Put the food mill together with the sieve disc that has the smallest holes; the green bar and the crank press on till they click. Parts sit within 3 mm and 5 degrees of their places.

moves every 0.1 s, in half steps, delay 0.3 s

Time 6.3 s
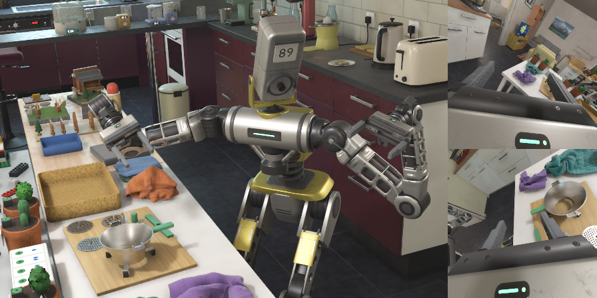C521 R431660645554557438416533457072e411678731 L587642606433512427427473562110e633707653

R435540512521530513500
R435542514519530513494
R433544514519530515500
R431546514521530515494
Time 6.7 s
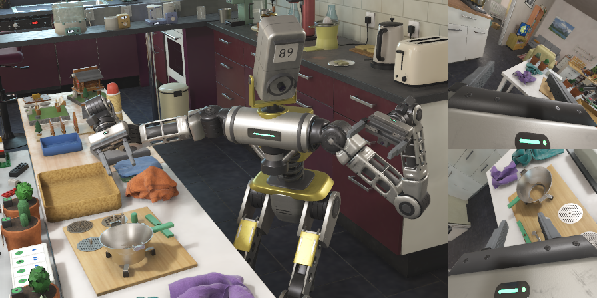C521 R415670648531573439405529486062e410675737 L587642606433512427427473562110e633707653

R427546517521532513500
R425550519521530513493
R421556519521530513500
R421560519519530513493
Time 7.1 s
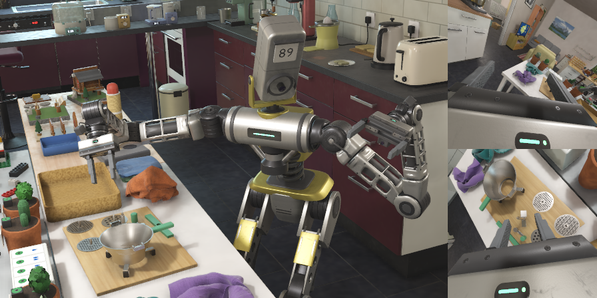C521 R402679651512582445403520509050e410674740 L587642606433512427427473562110e633707653

R431570518519530513500
R445576515519526513500
R470568508513518509500
R490548503506512506500
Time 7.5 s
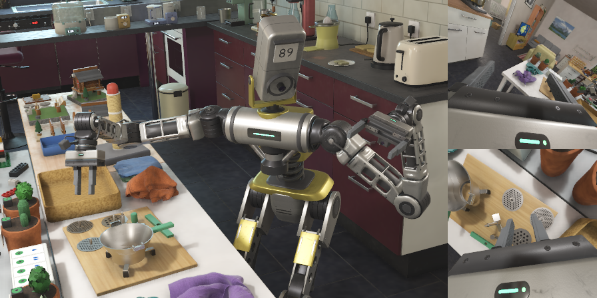C521 R383694656491591459407507536036e410675740 L587642606433512427427473562110e633707653

R498524502
R500508500502502500497
R502500500500500500497
R502498500500500500500
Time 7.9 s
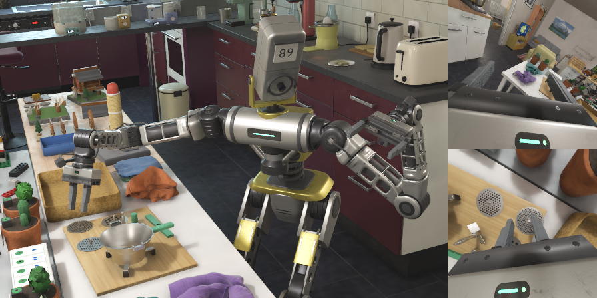C521 R379704657483593466411500545036e410677740 L587642606433512427427473562110e633707653

hold
hold
hold
hold
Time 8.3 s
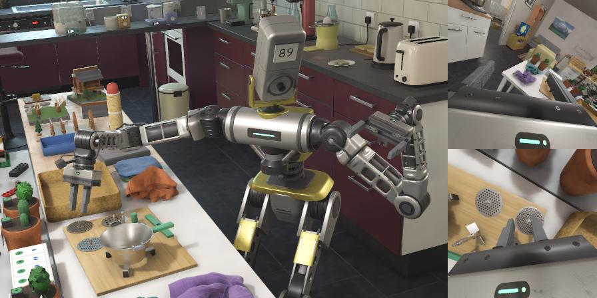C521 R379704657483593467411500546033e410677740 L587642606433512427427473562110e633707653

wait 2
R497504510
R493510518
R491524519
R495538512
R497544508
R498544504
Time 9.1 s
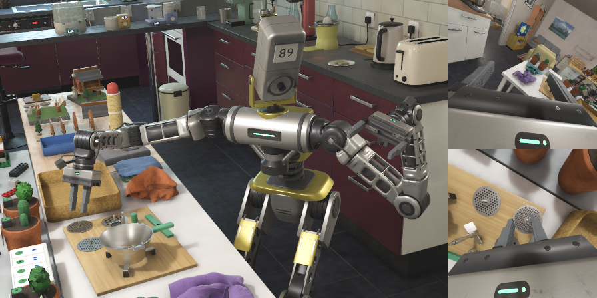C521 R378706660483593467411500546033e410677743 L587642606433512427427473562110e633707653

R500538500
R500528500
R500516500
hold
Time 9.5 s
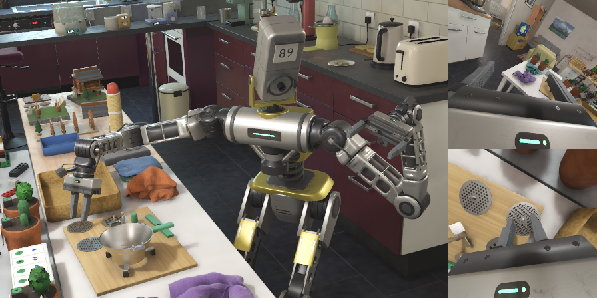C521 R378714661483593467411500546033e411679746 L587642606433512427427473562110e633707653

hold
R500500500500500500467
hold
hold
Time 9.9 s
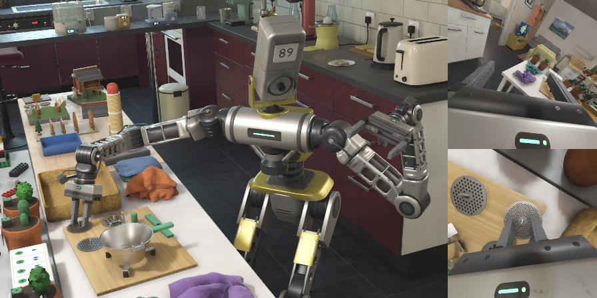C521 R378718661483593467411500546033e411680746 L587642606433512427427473562110e633707653

hold
hold
hold
R500484500
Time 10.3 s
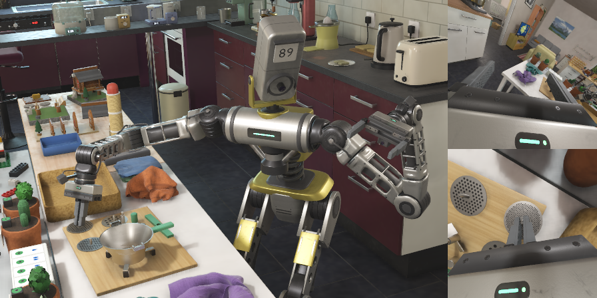C521 R378718661483593467411500546006e411680746 L587642606433512427427473562110e633707653

R502466500
R504440496
R509422489
R520414475
R532418462
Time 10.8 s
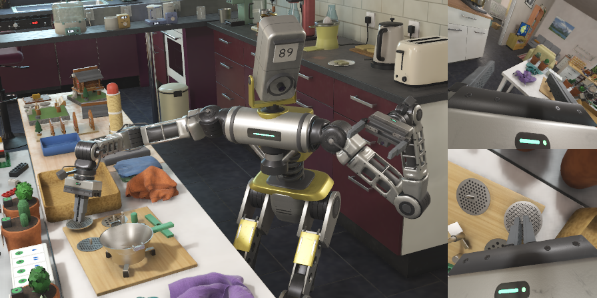C521 R378711661483593467411500546006e411678745 L587642606433512427427473562110e633707653

R543432449
R552450439
R560468430
R563482426
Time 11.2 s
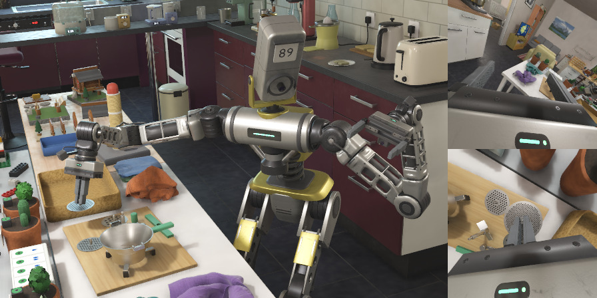C521 R383695655483593467411500546006e410675738 L587642606433512427427473562110e633707653

R565492424
R565498424
R565500424
R565500424
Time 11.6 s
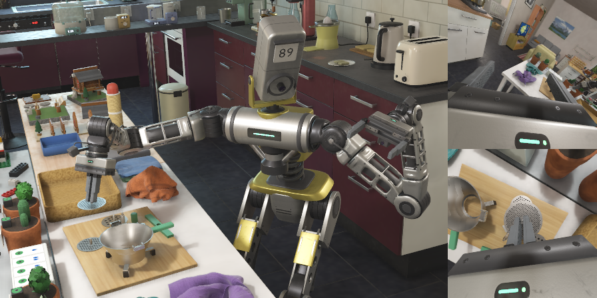C521 R396689639483593467411500546006e412673722 L587642606433512427427473562110e633707653

R565500424
R565502426
R562502428
R554504434
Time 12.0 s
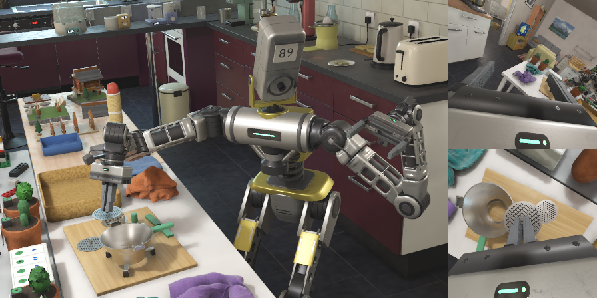C521 R410689622483593467411500546006e418672706 L587642606433512427427473562110e633707653

R537510458
R519516479
R507512492
hold
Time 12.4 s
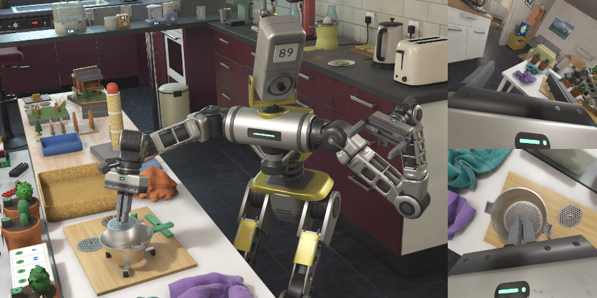C521 R424691607483593467411500546006e428669690 L587642606433512427427473562110e633707653

hold
hold
hold
hold
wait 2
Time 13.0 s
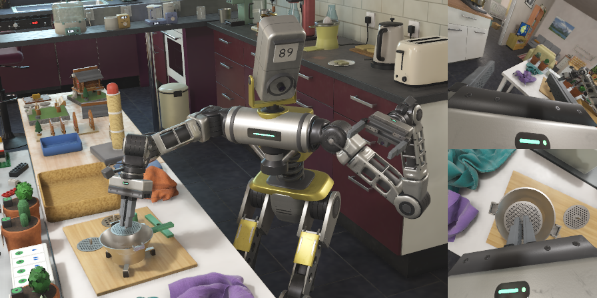C521 R425692606483593467411500546006e429670690 L587642606433512427427473562110e633707653

hold
R498518500
R498538500
R498560500
R498570500
R498564500
R500550500
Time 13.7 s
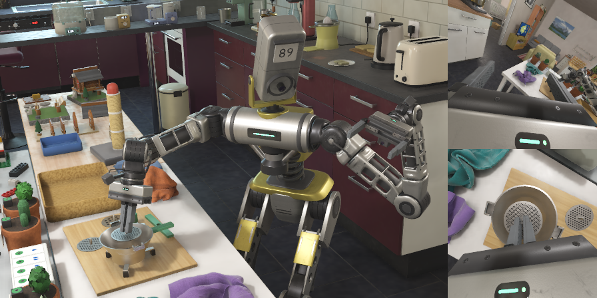C521 R424698606483593467411500546006e428672691 L587642606433512427427473562110e633707653

R500534502
R500524502
R500512500
hold
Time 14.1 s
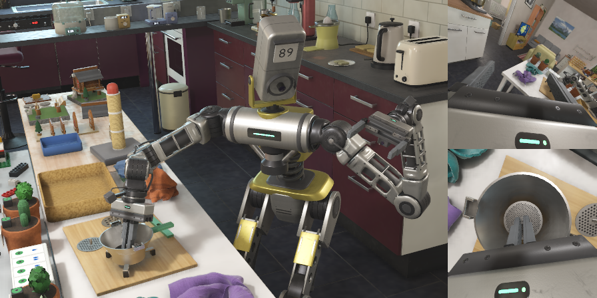C521 R424711606483593467411500546006e428679693 L587642606433512427427473562110e633707653

hold
R500502500500498500518
hold
R500500500500500500500
hold
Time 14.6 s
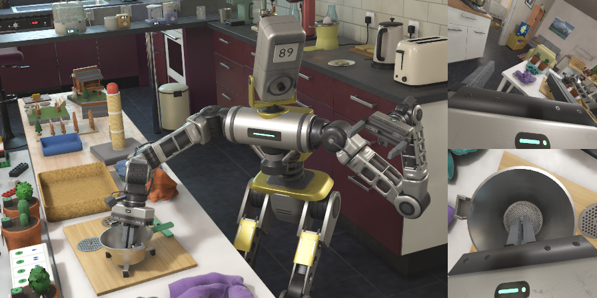C521 R424713606483593467411500546006e427681693 L587642606433512427427473562110e633707653

hold
hold
R500482500
R500460502500500500503
R499432510
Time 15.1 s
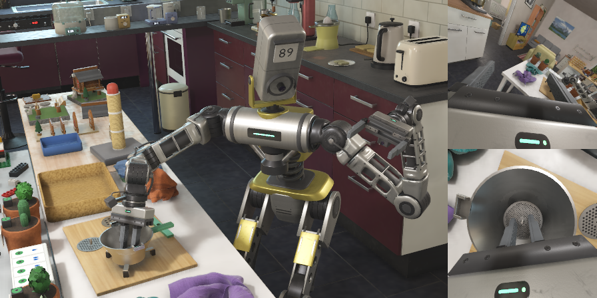C521 R424713606483593467411500545024e427681694 L587642606433512427427473562110e633707653

R494418524502500500503
R487424555e476480526
R481446583502500498504
R476472600504500498500
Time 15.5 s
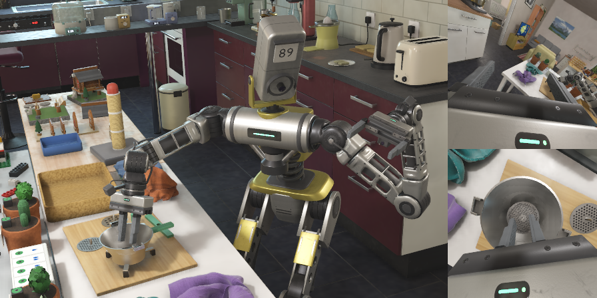C521 R424702607483593467411500545030e427677693 L587642606433512427427473562110e633707653

R475490606504500498503
R477500606e458504593
R478506598
R484516569
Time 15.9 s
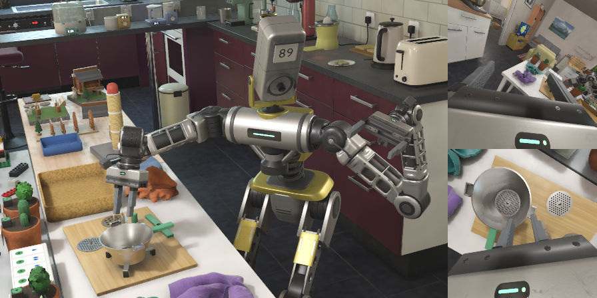C521 R420692626484593468411500545037e419675703 L587642606433512427427473562110e633707652

R492522539504500498500
R497516516
hold
hold
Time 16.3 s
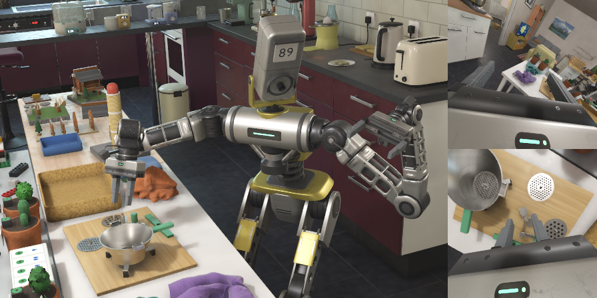C521 R416694643484594469411500545037e412676722 L587642606433512427427473562110e632707653

hold
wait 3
R500516500
R500534500498502502500
R500546502
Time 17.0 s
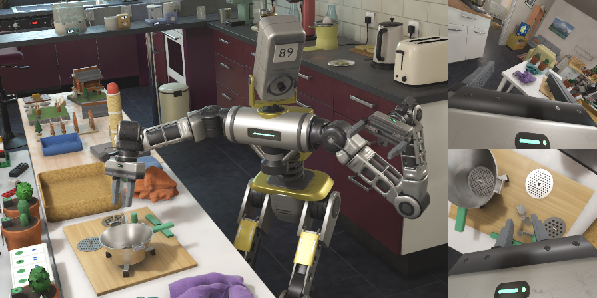C521 R416695645485594470411500545037e412677724 L587642606433512427427473562110e633707653

R502548502500500500500
R500544500
R500538500
R500522500
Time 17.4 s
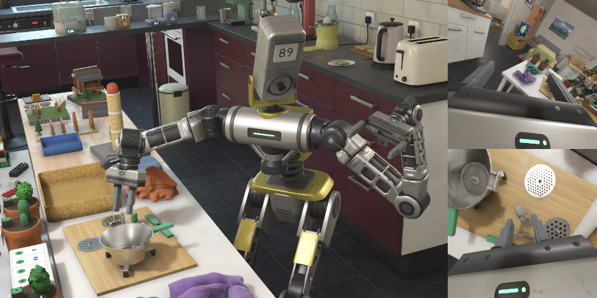C521 R416702645484594469411500546037e412679726 L587642606433512427427473562110e633707653

hold
hold
R500500500500500500463
hold
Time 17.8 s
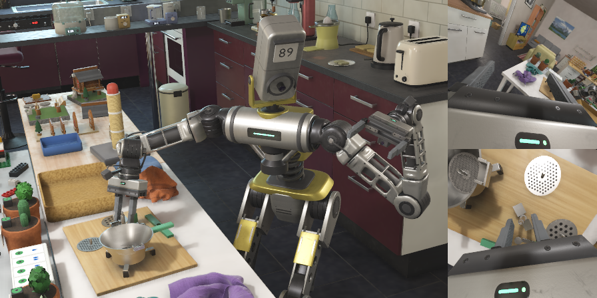C521 R416709645484594469411500546037e412682728 L587642606433512427427473562110e633707653

hold
hold
hold
hold
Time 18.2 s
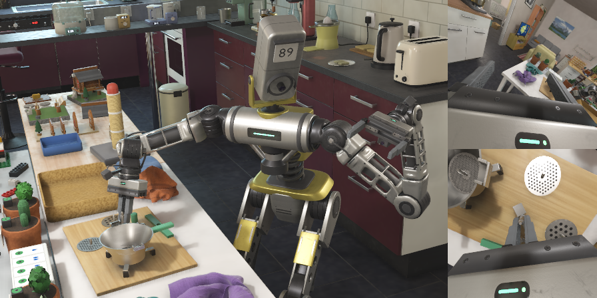C521 R416709645484594469411500546010e412682728 L587642606433512427427473562110e633707653

R500484500
R500464500
R502436498500498500500
R503416492500496500500
R507408478500492500500e501454460
R509414459500490500500e505436452
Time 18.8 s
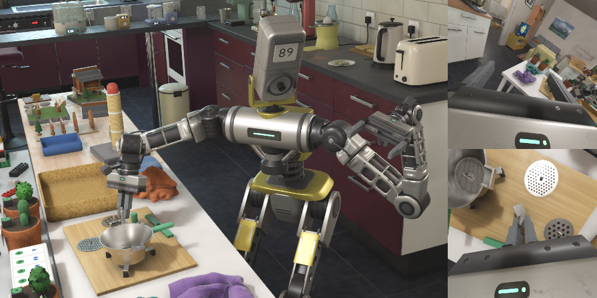C521 R416701645484594469411500545010e412679726 L587642606433512427427473562110e633707653

R514430437500490500500e514438439
R519452417500490500500e525452422
R522476404500490500500
R524490402498490502500
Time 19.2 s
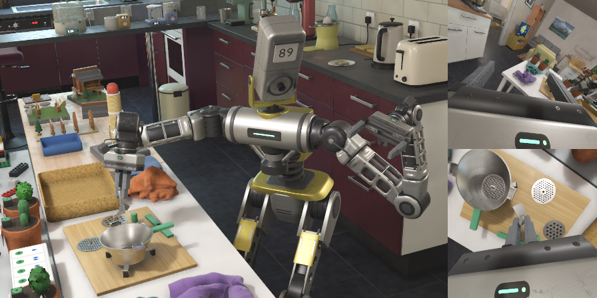C521 R417685638486594469409500540010e413671718 L587642606433512427427473562110e633707653

R522500404498490502500
R521506413498492500500
R514514439498494500500
R506518470
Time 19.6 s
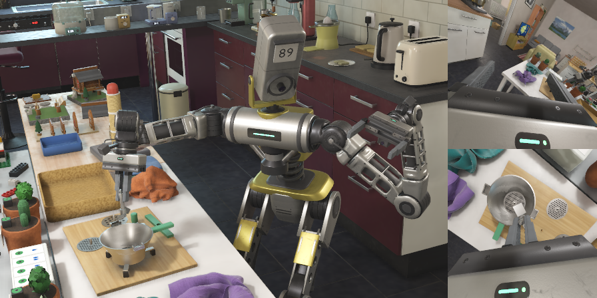C521 R422680618488594468406500533010e420662701 L587642606433512427427473562110e633707653

R501514488
hold
R500502500
hold
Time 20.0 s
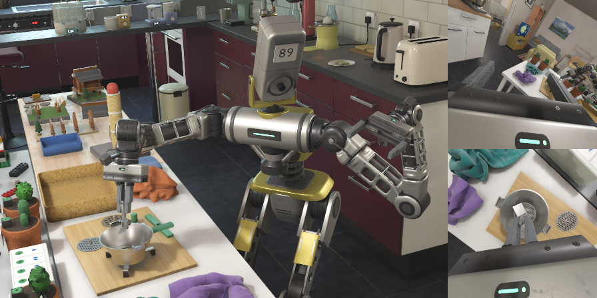C521 R424683607489594467405500530010e428660690 L587642606433512427427473562110e633707653

hold
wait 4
R500514500
R500532500
R500550500
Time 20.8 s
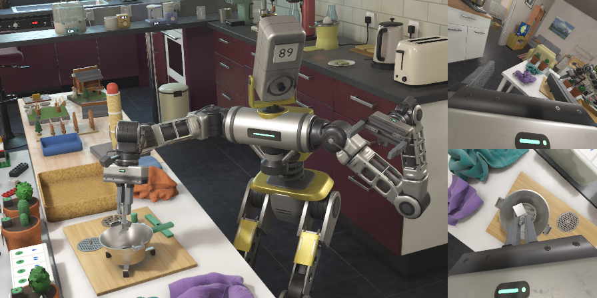C521 R424683606490594467405500530010e428661690 L587642606433512427427473562110e633707652

R500558502
R500550502
R500536500
R500526500
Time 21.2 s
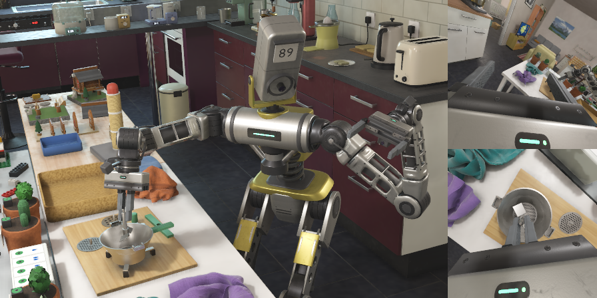C521 R424691606490594467405500530010e426666692 L587642606433512427427473562110e633707653

R500524500
R500522500
R500518500
R500510502
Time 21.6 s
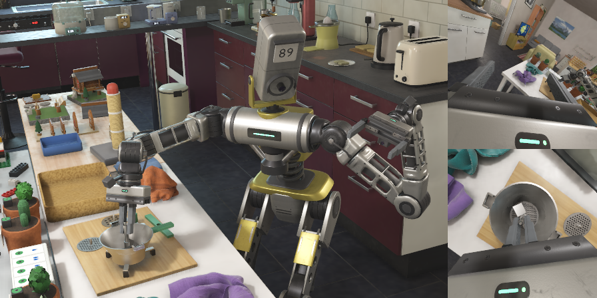C521 R424698606489594467405500530010e426669693 L587642606433512427427473562110e633707653

hold
R500500500
hold
R500500500500500500520
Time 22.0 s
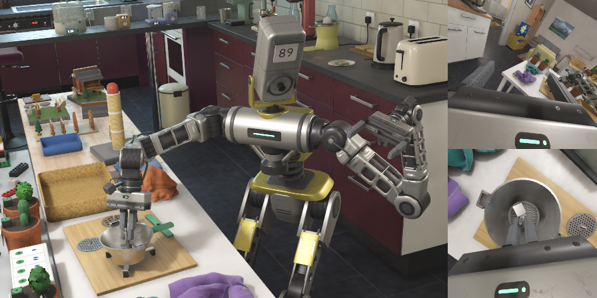C521 R424702607490594467405500530010e426671694 L587642606433512427427473562110e633707652

hold
hold
hold
hold
hold
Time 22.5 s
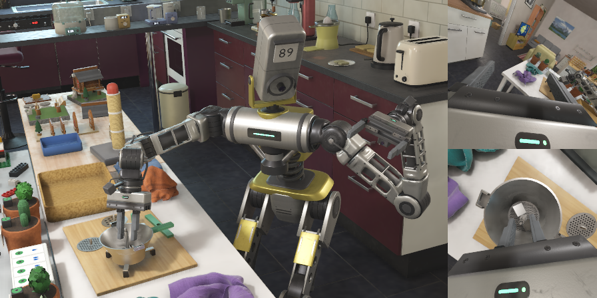C521 R424702607489594467405500530030e425671694 L587642606433512427427473562110e633707652

R500482500
R502462504500498500500
R510452527500490500500
R515456553500480500503
R521472577500470500500
R528488590502464498500
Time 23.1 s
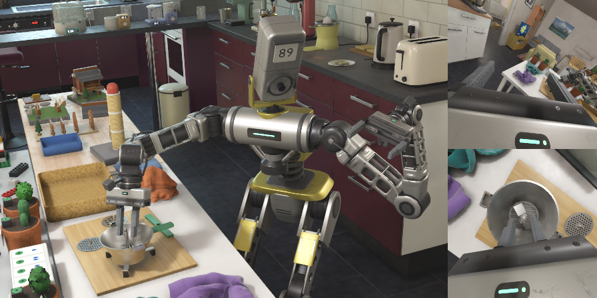C521 R425699607490594467404500529030e426669693 L587642606433512427427473562110e633707653

R528498590502462498500
R525502585502460500500
R525504581502460500500
R525504579502460498503
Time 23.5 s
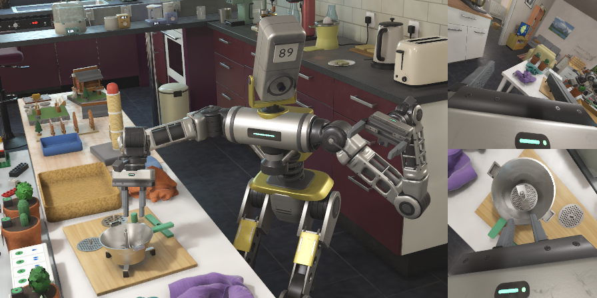C521 R430692625498594466400500506033e416670709 L587642606433512427427473562110e633707653

R525508581500460498500
R523518583500462500500
R521540573502464500500
R517562555502466498500
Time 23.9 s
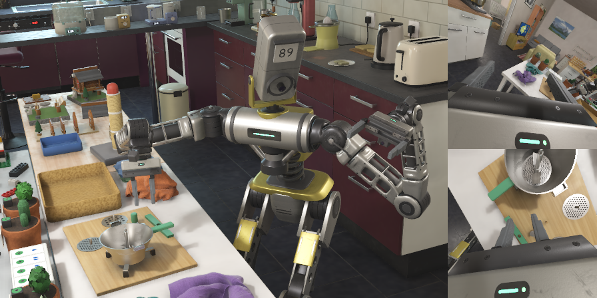C521 R435692640506594466402500480036e412672720 L587642606433512427427473562110e633707653

R510562529502474498500
R505546510500484500500
R502524500
R500508500
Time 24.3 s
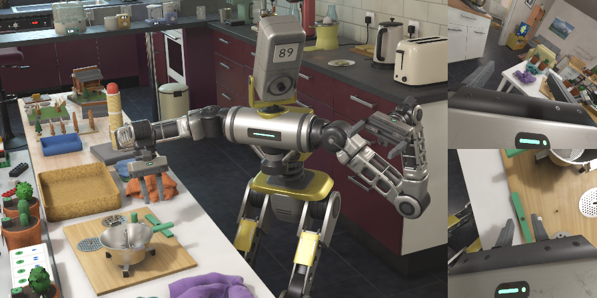C521 R440702656516594470412500452036e410676737 L587642606433512427427473562110e633707652

hold
hold
hold
hold
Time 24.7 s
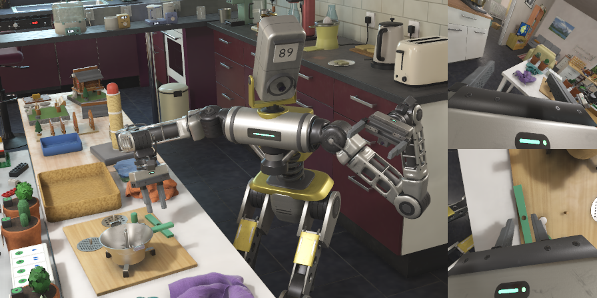C521 R440706656517594470415499448036e410677738 L587642606433512427427473562110e633707652

hold
R500514500
R500528498
R500542498502502498500
R500548498
R500542500
R500532500
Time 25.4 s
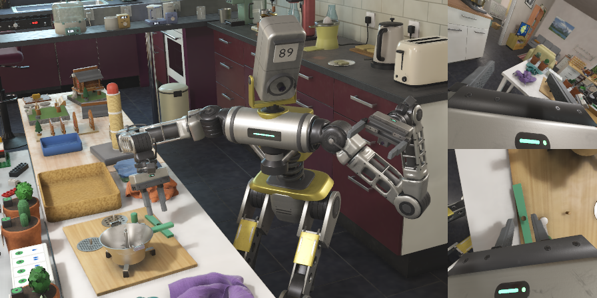C521 R440709656517594471415500448036e410678738 L587642606433512427427473562110e633707653

R502518500
hold
R500500500
R500500500500500500464
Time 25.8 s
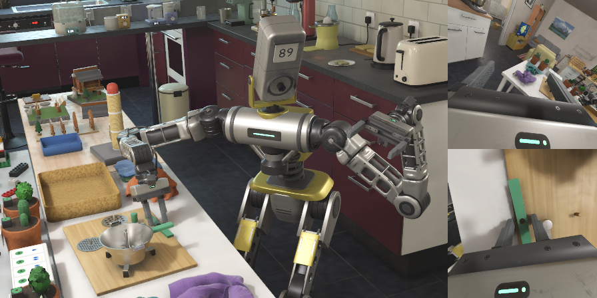C521 R440719656518594471414501449036e411681740 L587642606433512427427473562110e633707652

hold
hold
hold
hold
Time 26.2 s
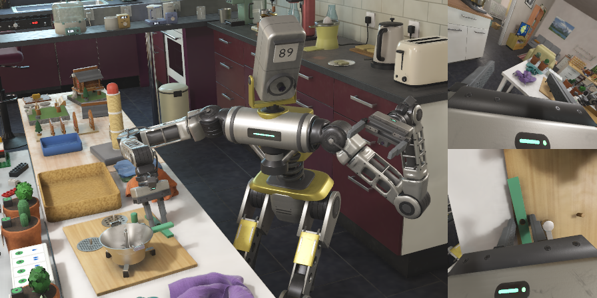C521 R440719656518594471414501449020e411681740 L587642606433512427427473562110e633707652

hold
R500482500
R500460500
R498434496
R497416488
R492406472
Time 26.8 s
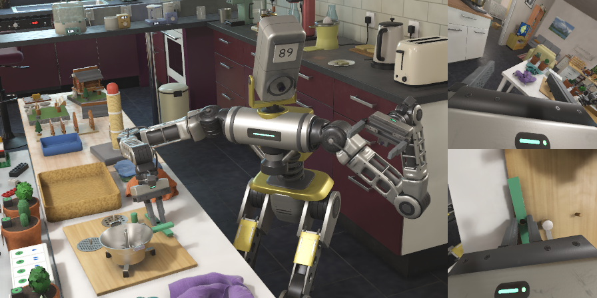C521 R440717656518594471414501449020e411681740 L587642606433512427427473562110e633707652

R487408457
R482424437
R477444419
R472466408
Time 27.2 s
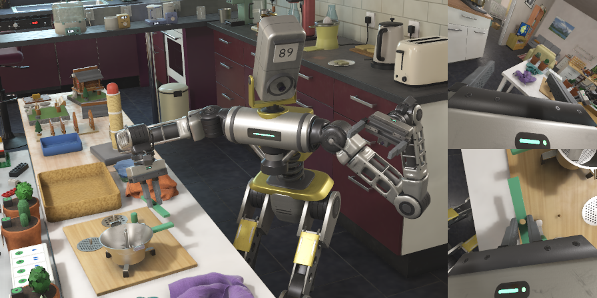C521 R439698652518594471414501449020e410676733 L587642606433512427427473562110e633707653

R470482402
R470494398498498502500
R470500398
R470504402
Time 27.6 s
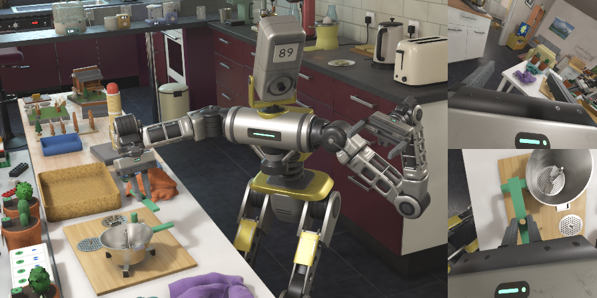C521 R433687631519594472414502449020e416669710 L587642606433512427427473562110e633707652

R472506410
R480514435
R488520465
R491516487
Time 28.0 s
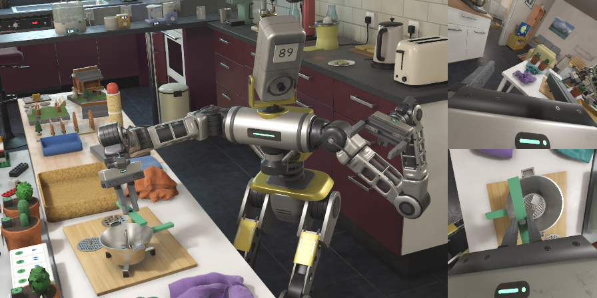C521 R427687613519594472415502448020e423664696 L587642606433512427427473562110e633707653

hold
hold
hold
hold
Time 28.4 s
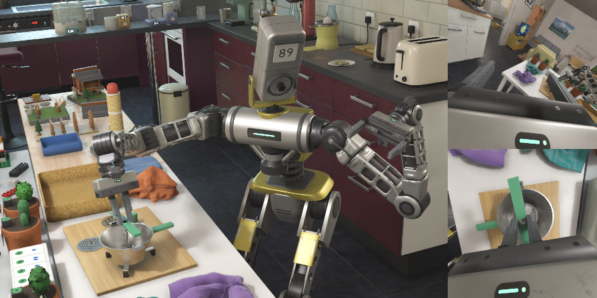C521 R425690606518594471415501448020e430662688 L587642606433512427427473562110e633707653

hold
R498518500
R498534500
R498532500
R500520498
R500512500
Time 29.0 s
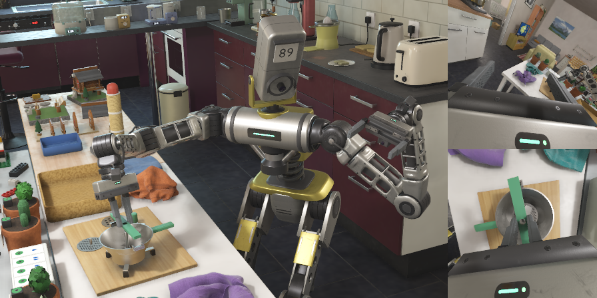C521 R424694606518594471415501448020e430664688 L587642606433512427427473562110e633707653

R500506500500498500500
R500506500500500500500
R500508500498504500500
R500508500
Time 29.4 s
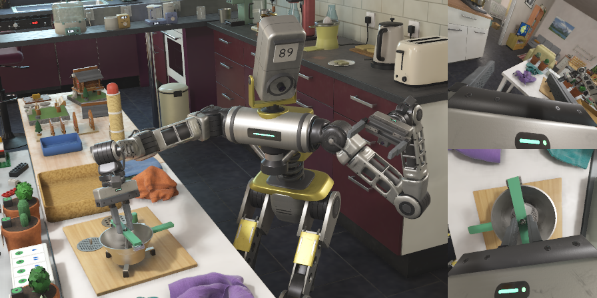C521 R425696606518594472415500447020e429665689 L587642606433512427427473562110e633707653

R500510498500500498500
R500508498
R500514500500500500500
R500520500
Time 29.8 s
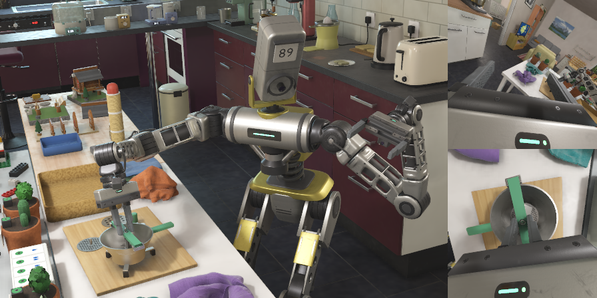C521 R425698606518594471414500448020e429666689 L587642606433512427427473562110e633707653

R498526500
R498528500
hold
hold
